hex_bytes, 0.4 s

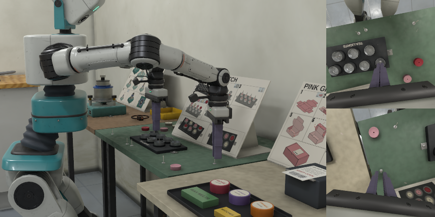R 178 409 1415, 0 100 0, -9 0 100, 17. L -31 397 1773, 0 100 0, -42 0 91, 0. Base. Camera 1242, 0 18 98, 100 1 0

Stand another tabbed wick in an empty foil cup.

7FF807817800800800FF57FB802810800800800DD5800800800
